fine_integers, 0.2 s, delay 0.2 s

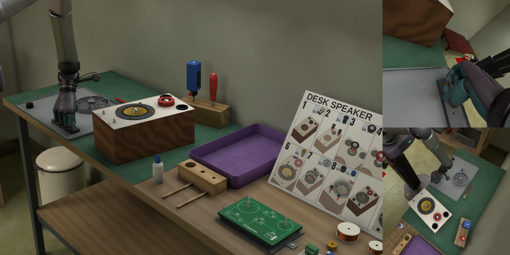R 404 24 13, -4 -4 -100, -66 -75 5, 1, tips 18 34 106, 19 56 108, 6 44 73, -10 40 65, -21 40 59. Base. Camera -424 -1495 821, 62 66 -43, 73 -68 1
40395,2423,1261,28965,-10876,-355,114,1760,3383,10630,1887,5614,10778,588,4379,7308,-1007,3993,6510,-2108,3953,5866,0,0,0

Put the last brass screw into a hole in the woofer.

40378,2361,2812,28962,-10876,-356,27,1762,3442,10630,1884,5544,10772,586,4384,7248,-1006,4087,6397,-2064,3962,5875,-8,-7,0
